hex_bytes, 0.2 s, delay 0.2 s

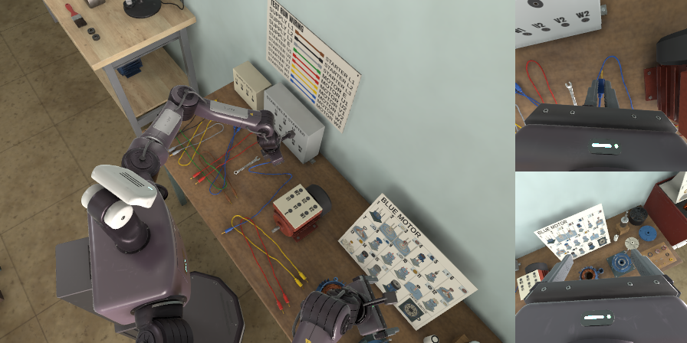R 304 994 179, 66 73 18, 26 0 -96, 110. L 76 1375 820, 20 97 13, 35 5 -94, 11. Base. Camera 1520, 0 87 49, 100 0 0

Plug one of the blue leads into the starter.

8008008008008008000008917B895182D8E56F2FFF800800800
